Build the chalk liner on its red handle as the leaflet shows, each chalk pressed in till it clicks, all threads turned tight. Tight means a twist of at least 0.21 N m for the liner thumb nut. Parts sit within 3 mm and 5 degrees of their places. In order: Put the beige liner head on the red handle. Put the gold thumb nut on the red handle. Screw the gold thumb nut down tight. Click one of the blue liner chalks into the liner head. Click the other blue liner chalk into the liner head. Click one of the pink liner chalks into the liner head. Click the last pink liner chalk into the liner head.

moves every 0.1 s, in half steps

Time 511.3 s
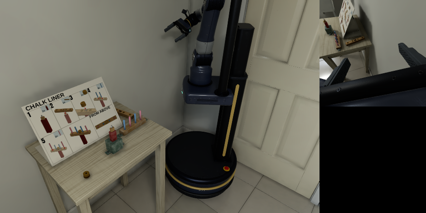C532 R515601631419545462445467577110e568541576

hold
B499503500
B497509500
B493518500
B489528500
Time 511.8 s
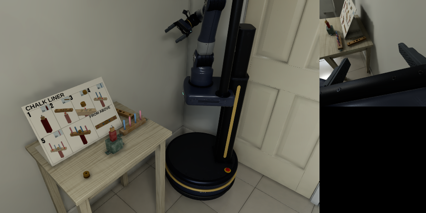C532 R516601627419545462445467577110e569541572

B486537500
B484543501
B482550501
B479555500
B478559500
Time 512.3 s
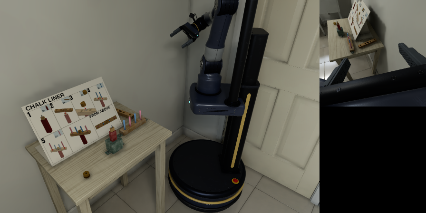C532 R525601599419545462445467577110e577541547

B476563500
B476565501
R500500500 B476565501
B476563500
B477560500
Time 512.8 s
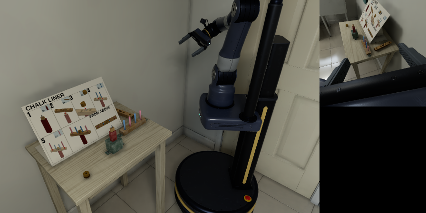C532 R535601566419545462445467577110e589541512

B479556501
B481550501
B483544500
B486537500
B490529500
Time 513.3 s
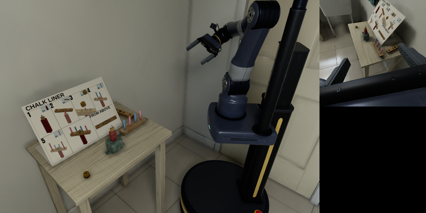C532 R544601538420545462445467577110e597541485

B493520500
B496511500
B499506500
B502511500
B504522500
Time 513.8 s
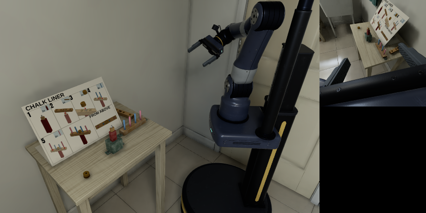C532 R545601533419545462445467577110e598541478

B505535500
B506545500
B507553500
B508559499
B509563499
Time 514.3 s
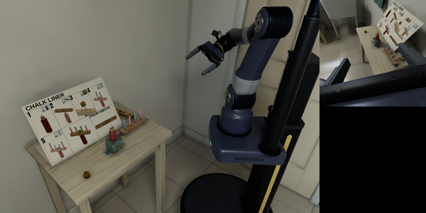C532 R540601508420545462445467577110e594541453

B509563500
B509561500
B509557500
B508552500
B506543500
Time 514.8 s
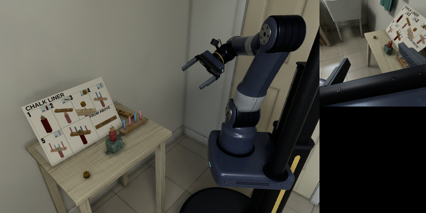C532 R533601473419545462445467577110e587541421

B504533499
B503522499
hold
hold
hold
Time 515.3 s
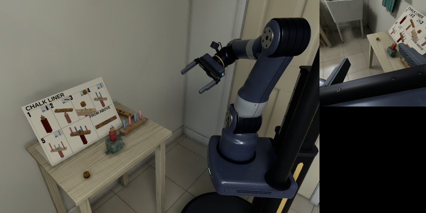C532 R532601466419545462445467577110e585540411

hold
hold
hold
hold
R492510510494500493460
R482520523488500487460
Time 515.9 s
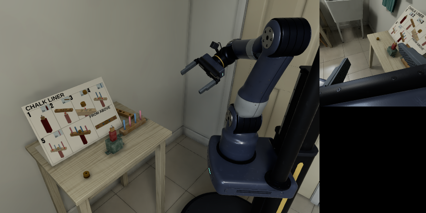C532 R532601466420546462445468577109e586540413

R470536544482500476460
R460552559477504465460
R449562570479510462467
R445566575484514459500
R443566579488518459500
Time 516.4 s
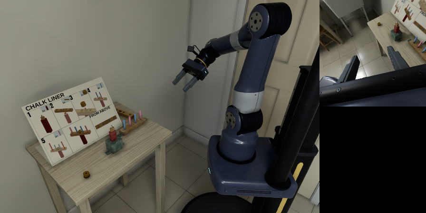C532 R520616482434561455445502583060e583536441

R443566581493524463500
R442566578500526468500
R438566577503528469500
R434566575505530472500
R432566574506530474500
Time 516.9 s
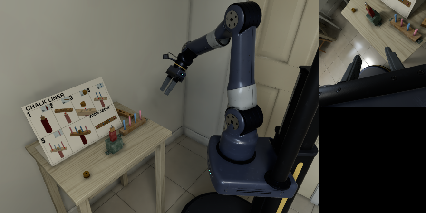C532 R505632501446577466466517592054e570539463

R431566572509530478500
R429564571512532481500
R427562570512534485500
R426562568513534490500
R425562565513534494500
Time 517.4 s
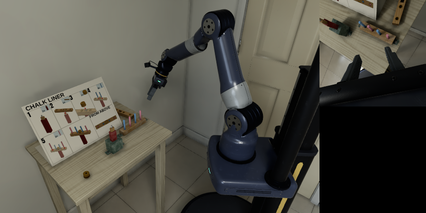C532 R485650520454588486497514599054e553549477

R421562564514534497500
R418560560513534501500
R417558558513534505500
R415558557514534508500
R414558556513532511500
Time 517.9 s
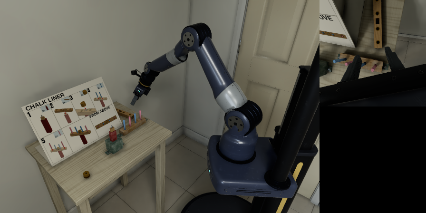C532 R461669538454588512530503595054e535563486

R419554554513530516500
R427548549512526518500
R445532536509520514500
R465520523505514508500
R485508511502508505500
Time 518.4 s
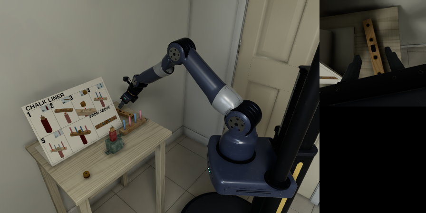C532 R444680548449581528548500588054e524578490

hold
hold
R502496501
hold
R497504501
R492512503
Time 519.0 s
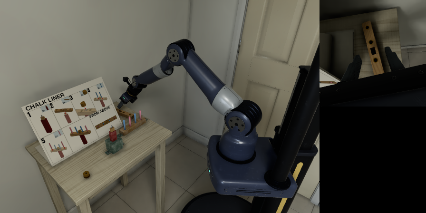C532 R442682549448580530550500587054e523580491

R484522507502498501500
R480532507
R479538509
R484542507
R492540503
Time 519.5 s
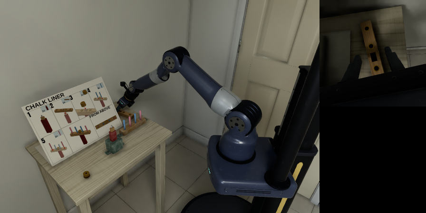C532 R438690551448580530549500587054e519589493

R497530501
R500518500
R500510500
hold
hold
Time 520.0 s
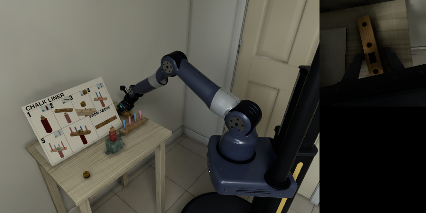C532 R437696552448580530549500587054e517593494

hold
R503498499
hold
R505496498
hold
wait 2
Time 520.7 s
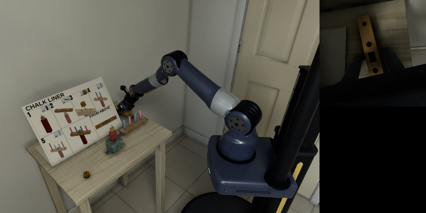C532 R437696552448580530549500587054e517593494

R501498498500500500460
R501498498500500500460
R503498499500500500460
R502498501500500500460
hold
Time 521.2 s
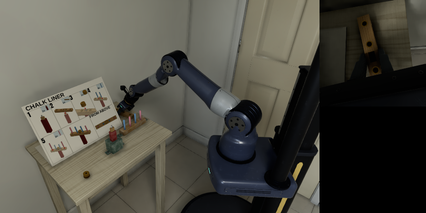C532 R437696552448580530549500587028e517593494

hold
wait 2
R505488498500498500500
R510474497500494500500
R520448499500486500500
R533424498500478500500
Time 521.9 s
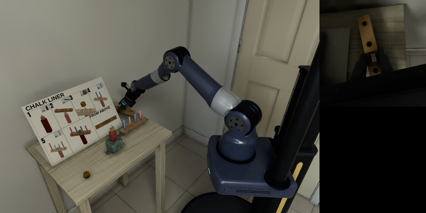C532 R439691552446580527545500589028e520588494

R550406498497468501500
R560398495497460501500
R563396488500456500500
R561400475500452500500
R552418449500450500500
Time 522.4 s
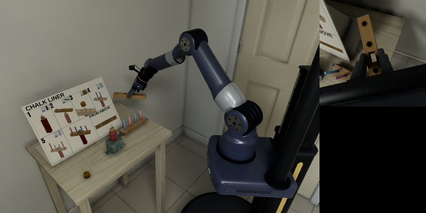C532 R455662548440580504505500600028e536569493

R541440422498450499500
R528464395498452499500
R518484378498454499500
R505494371498454499500
R494498371500452500500
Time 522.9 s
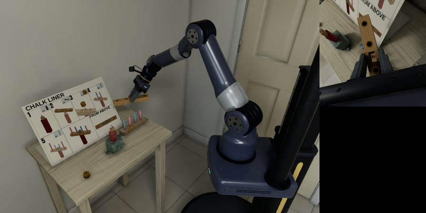C532 R460656521443580480466500594028e541558484

R474500378500452500500
R453500389498454499500
R435500408498456499500
R427500424498460499500
R439500446500472500500
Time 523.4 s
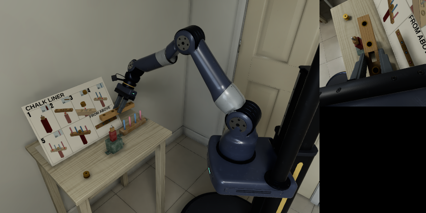C532 R445656492458580457429501570028e530562478

R462498466499482502500
R485496483499492502500
hold
R500498500
hold
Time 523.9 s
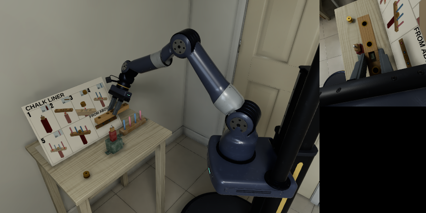C532 R441656489460580455425500566028e526565477

R503498499
R504498491
R503498482500498500500
R504500467
R506502453500498500500
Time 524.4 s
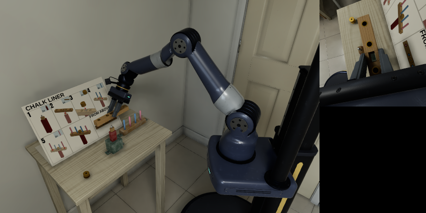C532 R441656486461580455425500566028e526564475

R506502446
R508504447500498500500
R508510458
R505516470
R502520484
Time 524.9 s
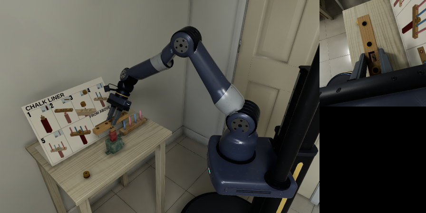C532 R442659473461580454424500565028e526561470

R502522494
R502522501
R502520501
R502512501
R503506499
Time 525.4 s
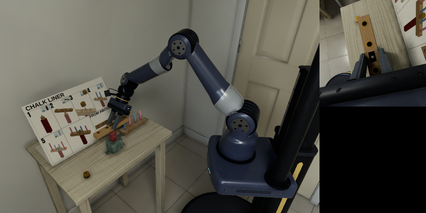C532 R442665473461580454424500565028e524564470

hold
hold
hold
R502502501
R502506501
R500510500
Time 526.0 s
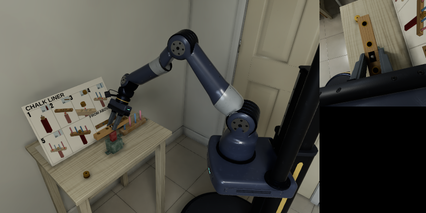C532 R442666473461580454424500565028e523564471

R502512501
R502510501
R502506501
R503504499
hold
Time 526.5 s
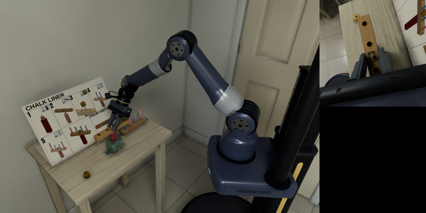C532 R442668473461580454424500565028e523565471

hold
R503504499500498500518
hold
hold
hold
hold
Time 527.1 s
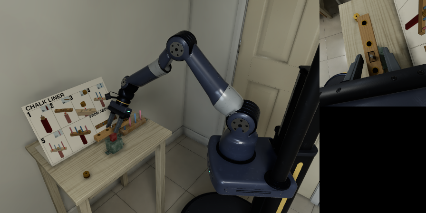C532 R442669473461580454424500564046e522566471

hold
R500490500
R499480497
R493468484500500500503
R483460467
R472460446503494499500
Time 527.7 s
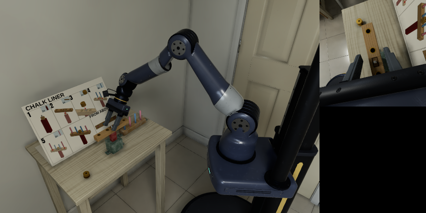C532 R440663469461580454424500564049e524563468

R464468432506484496500
R462480427511468494500
R466492433516456491500
R472498440519448490500
R476502446521444491500
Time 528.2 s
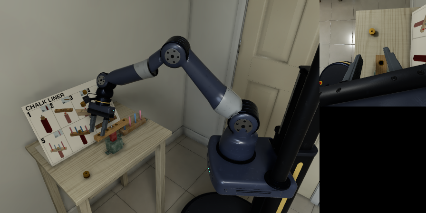C532 R431658453479586454409500542049e515569459

R477506450524442494500
R478512453522442498500
R479522460523442501500
R483532467523444502500
R484544475524444505500
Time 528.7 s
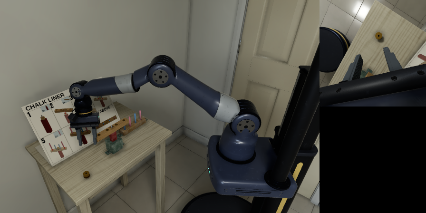C532 R425662440503596471401500488049e503583448

R485552479523442507500
R486558482522442511500
R486560482519444512500
R484560481516450513500
R484560481515456512500
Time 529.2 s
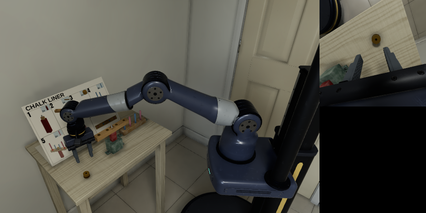C532 R420678434505600493421500439049e498594439

R489548485510472508500
R492534486504486506500
R496516494501494503500
hold
hold
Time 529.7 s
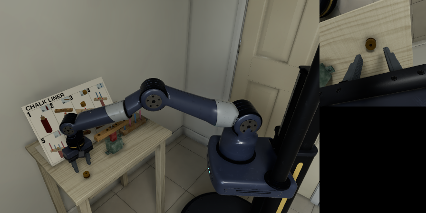C532 R418687431501600500434500425049e496598436

hold
hold
hold
R501498503
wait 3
R505504498
R510512495499498502500
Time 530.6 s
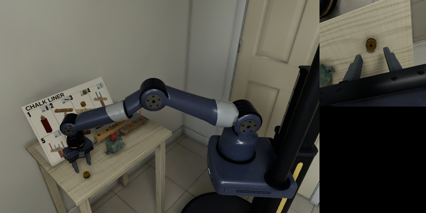C532 R418688430501600500434500425049e496598436

R513522494499496502500
R513530494500496500500
R511532494
R508528495
R504518500
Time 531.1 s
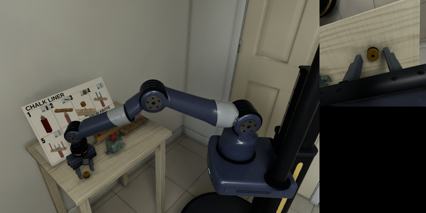C532 R420696429500600500436500423049e496599435

R502510501
hold
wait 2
R502498501500500500460
R502498501500500500460
R502498501500500500460
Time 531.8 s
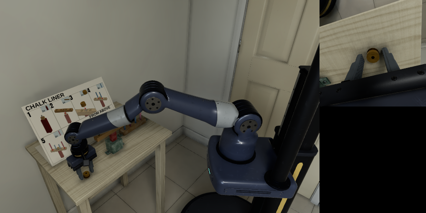C532 R420697429500600500436500423038e496600434

R502498501500500500462
hold
hold
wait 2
R501490503499496502500
R503480503499490502500
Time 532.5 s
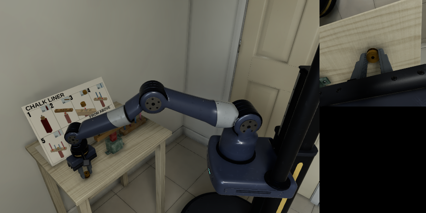C532 R420697429500600500436500423026e496600434

R504462506500474500500
R507448509501456498500
R509438514500436500500
R512434520500422500500
R512432520500414500500
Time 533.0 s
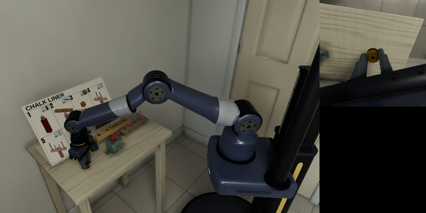C532 R422685431500600500471500404026e500590436

R514432520499412497500
R514432520499412497500
R511432521500412500500
R514436520500412500500
R517440524500410500500
